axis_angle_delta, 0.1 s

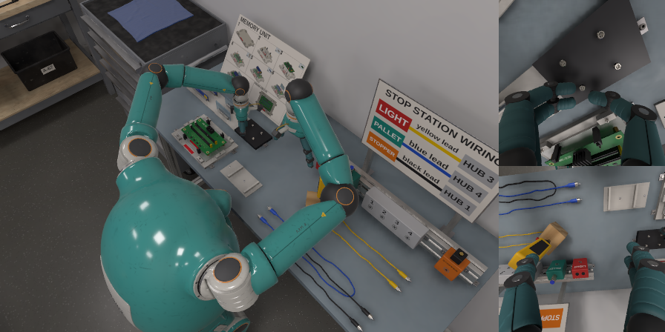R 439 18 260, 0 0 -100, 0 100 0, 126, tips 0 -75 146, 12 74 147, -12 74 147. L 481 360 25, 0 0 -100, -58 -81 0, 16, tips 0 17 129, 12 -16 130, -12 -16 130. Base. Camera -109 -533 1206, 34 50 -80, 79 -61 -4

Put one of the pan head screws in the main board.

left position: -0.1 0.1 -0.3; gripper: 1.6; thumb: 0.0 0.0 0.1; index: 0.0 0.0 0.0; middle: 0.0 0.0 0.0
